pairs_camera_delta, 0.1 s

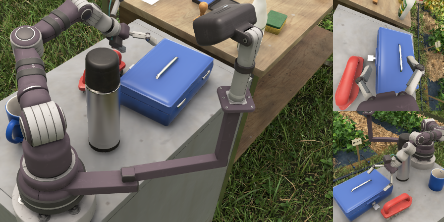R -72 -167 1147, 52 26 82, 85 -12 -51, 85. Camera 1730, 8 -71 -70

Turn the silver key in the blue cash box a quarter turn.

position x=-14 y=-3 z=+19 rotation rx=-2.7 ry=-6.9 rz=-22.0 grip=-3
